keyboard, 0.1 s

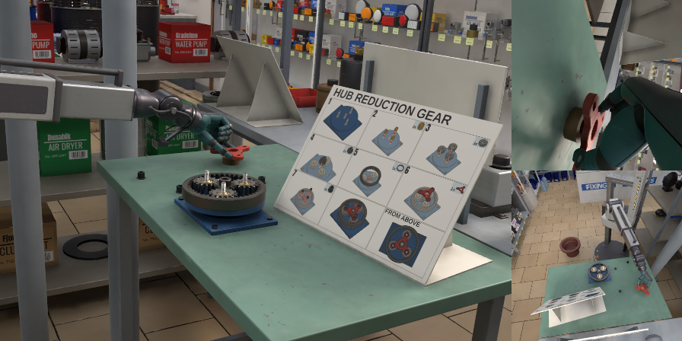R -47 444 1600, 79 60 -9, 11 1 99, 32, tips 18 9 123, 15 79 123, 6 33 75, -8 30 68, -17 31 61. Base. Camera 480, 1 30 95, 100 -5 0

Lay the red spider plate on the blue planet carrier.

> d1 r15 s2 e1 x15 thumb 0 1 0 index 0 -2 0 ring -1 0 -2
